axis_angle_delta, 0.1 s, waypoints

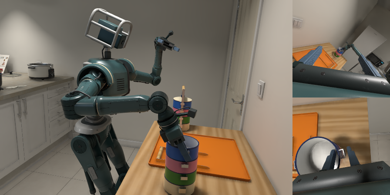R 517 -514 179, 50 9 -86, 19 -98 0, 34. L 362 207 532, 45 -89 -13, -81 -46 37, 110. Base. Camera 508 -1226 544, -19 95 -24, 98 20 5

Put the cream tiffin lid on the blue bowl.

right position: 0.1 -0.1 2.5; rotation: 0.68 -0.10 0.73 0.5
left position: 0.0 0.0 0.0
base: 0.0 0.0 0.0
